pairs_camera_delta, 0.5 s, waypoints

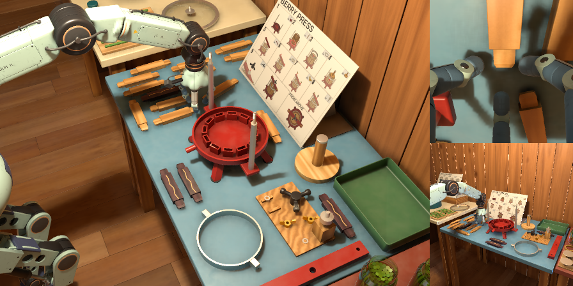R -58 -130 1620, 1 68 74, 7 -73 68, 39, tips 0 -28 147, 24 14 146, -24 14 146. Base. Camera 1136, -1 -68 -73

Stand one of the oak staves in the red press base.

position x=+0 y=+18 z=+17 rotation rx=+0.2 ry=+0.5 rz=+0.0 grip=+1 thumb thumb_x=+0 thumb_y=+0 thumb_z=+0 index index_x=+0 index_y=+0 index_z=+0 middle middle_x=+0 middle_y=+0 middle_z=+0
